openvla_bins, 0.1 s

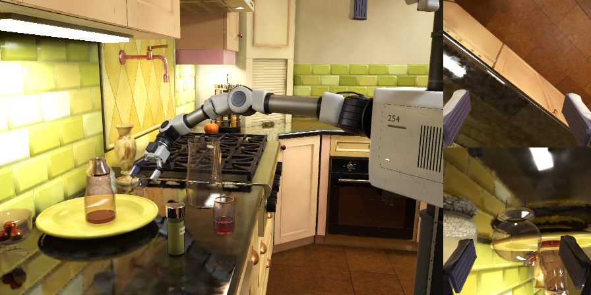R -279 107 1421, -40 78 -48, 84 11 -53, 89. L 221 -173 532, 0 98 20, 48 17 -86, 96. Camera 451, 0 -98 -20

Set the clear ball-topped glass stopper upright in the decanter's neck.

126 132 126 128 128 128 236 128 128 128 128 128 128 255
